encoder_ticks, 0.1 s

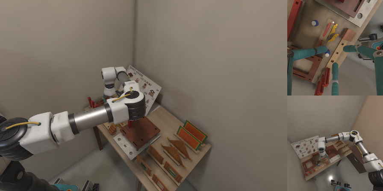R joints 95 67 -109 92 -88 77 71, 499 -379 226, -1 0 -100, -69 72 1, 42, tips 0 -27 199, 24 14 200, -24 14 200. Torso joints 508. Base. Camera -194 -585 1037, 72 -1 -69, 5 -100 7
3133,2811,813,3093,1042,2924,2851,42,0,-27,199,24,14,200,-24,14,200,508,0,0,2048

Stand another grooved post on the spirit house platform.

3103,2717,822,3062,1041,2899,2911,42,0,-27,199,24,14,200,-24,14,200,507,0,0,2048
